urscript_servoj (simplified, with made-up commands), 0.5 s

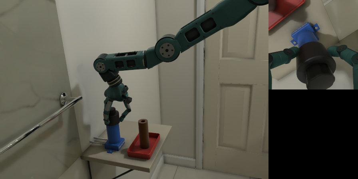R joints -9 52 34 -8 -110 -20, 616 82 143, 23 12 -97, 86 45 26, 61, tips 0 -38 151, 34 20 152, -34 20 152. Torso joints 844. Base. Camera 124 935 618, 38 -86 -34, -92 -38 -8
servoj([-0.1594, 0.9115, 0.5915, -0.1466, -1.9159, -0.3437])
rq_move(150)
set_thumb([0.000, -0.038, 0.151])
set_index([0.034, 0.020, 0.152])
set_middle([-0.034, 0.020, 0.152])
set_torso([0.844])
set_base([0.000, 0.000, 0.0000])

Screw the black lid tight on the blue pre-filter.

servoj([-0.1450, 0.9004, 0.6152, 0.3224, -1.8056, 0.8519])
rq_move(176)
set_thumb([0.000, -0.011, 0.141])
set_index([-0.001, 0.000, 0.134])
set_middle([0.000, 0.001, 0.135])
